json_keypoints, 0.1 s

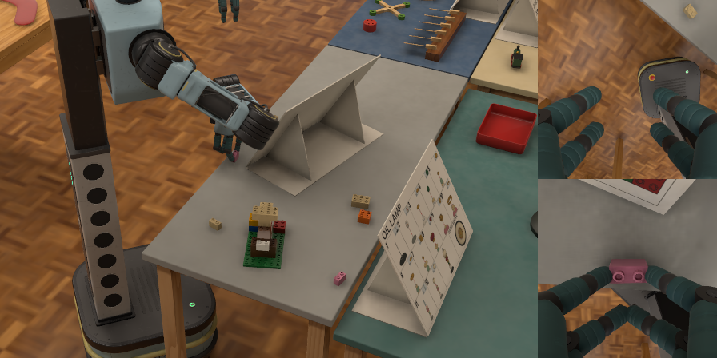R 291 -58 24, 0 0 -100, -65 -76 0, 25, tips 19 -19 130, 19 22 131, -19 5 125, -19 -5 125. L 393 251 311, 0 0 -100, -18 -98 0, 44, tips 18 30 131, 19 -30 131, -19 -30 131, -19 30 131. Base. Camera -258 -1931 1429, 27 74 -61, 94 -33 1
{"right": {"points": [290.8, -58.2, 143.7, 305.8, -41.5, 23.7, 276.6, -75.5, 23.7], "thumb": [18.6, -19.4, 130.0], "index": [18.6, 21.6, 130.8], "middle": [-18.6, 5.1, 124.7], "ring": [-18.6, -5.4, 124.7]}, "left": {"points": [392.5, 250.4, 430.7, 386.8, 219.6, 310.6, 398.4, 282.1, 310.8], "thumb": [18.0, 29.7, 131.4], "index": [18.6, -30.1, 131.2], "middle": [-18.6, -30.0, 131.1], "ring": [-18.6, 29.7, 131.1]}, "base": [0.0, 0.0, 0.000]}

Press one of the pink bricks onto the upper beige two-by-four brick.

{"right": {"points": [283.2, -81.8, 159.3, 294.8, -70.9, 39.4, 272.9, -91.7, 39.2], "thumb": [18.6, 6.1, 119.3], "index": [18.6, -16.4, 109.8], "middle": [-18.6, -13.3, 114.1], "ring": [-18.6, 13.0, 114.1]}, "left": {"points": [392.2, 250.2, 430.9, 386.4, 219.5, 310.8, 398.1, 282.1, 311.1], "index": [18.6, -29.7, 131.2], "middle": [-18.6, -29.8, 131.2], "ring": [-18.6, 29.4, 131.2]}, "base": [0.1, 0.0, 0.000]}
